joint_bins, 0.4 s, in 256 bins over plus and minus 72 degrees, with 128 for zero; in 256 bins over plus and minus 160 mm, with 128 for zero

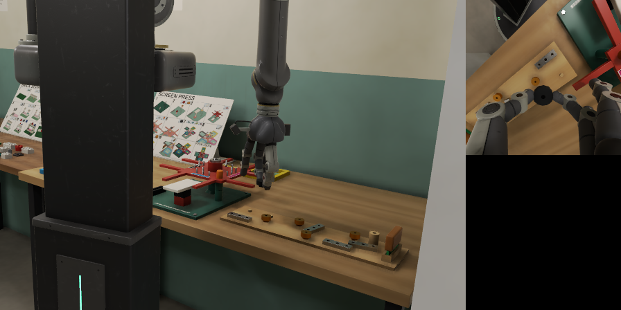R joints 39 47 0 132 11 1 -85, 335 -227 925, 0 0 -100, 83 56 0, 32, tips 0 -29 176, 30 95 177, 0 26 178, -30 94 176. Torso joints 975. Base. Camera -848 -532 1267, 92 31 -22, 33 -94 5

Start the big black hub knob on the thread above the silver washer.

105 123 129 128 106 133 111 29 128 128 128 128 128 128 128 128 128 128 128 128 128 128 128 128
